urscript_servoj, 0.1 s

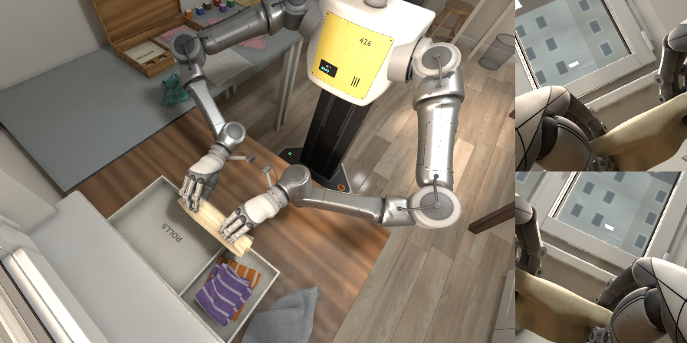R joints 64 46 -92 101 -24 -61 125, 738 -65 110, 66 24 -72, 74 -1 68, 9, tips 17 40 133, 25 65 135, 7 65 135, -11 61 132. L joints 56 42 -80 100 -25 -59 114, 737 50 109, 65 -24 -72, -74 0 -67, 8, tips 17 -40 133, 25 -65 135, 6 -63 134, -11 -63 131. Torso joints 680. Base. Camera 905 241 774, -46 -32 -83, -64 77 6
servoj([1.1157, 0.7955, -1.5991, 1.7612, -0.4171, -1.0702, 2.1733]) # right
rq_move(233) # right
set_thumb([0.017, 0.040, 0.133]) # right
set_index([0.025, 0.065, 0.135]) # right
set_middle([0.007, 0.065, 0.135]) # right
set_ring([-0.011, 0.061, 0.132]) # right
servoj([0.9706, 0.7309, -1.3947, 1.7430, -0.4323, -1.0259, 1.9842]) # left
rq_move(234) # left
set_thumb([0.017, -0.040, 0.133]) # left
set_index([0.025, -0.065, 0.135]) # left
set_middle([0.006, -0.063, 0.134]) # left
set_ring([-0.011, -0.063, 0.131]) # left
set_torso([0.680])
set_base([0.000, 0.000, 0.0000])

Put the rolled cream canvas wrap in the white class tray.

servoj([1.1340, 0.8083, -1.6074, 1.7180, -0.3956, -1.0100, 2.1972]) # right
rq_move(255) # right
set_thumb([0.018, 0.053, 0.129]) # right
set_index([0.023, 0.055, 0.132]) # right
set_middle([0.006, 0.061, 0.133]) # right
set_ring([-0.011, 0.059, 0.132]) # right
servoj([0.9917, 0.6931, -1.3911, 1.6817, -0.4034, -1.0015, 1.9770]) # left
rq_move(255) # left
set_thumb([0.018, -0.052, 0.129]) # left
set_index([0.024, -0.057, 0.132]) # left
set_middle([0.006, -0.061, 0.133]) # left
set_ring([-0.011, -0.061, 0.130]) # left
